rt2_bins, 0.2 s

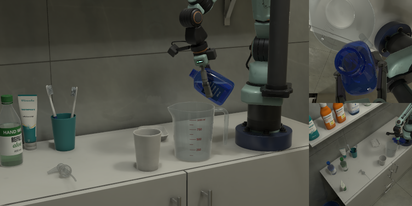R 128 184 200, -22 -22 -95, 0 -97 23, 44. Camera -149 1534 477, 30 -93 -23, -95 -31 -1

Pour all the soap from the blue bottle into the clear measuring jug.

0 120 126 123 115 150 125 159
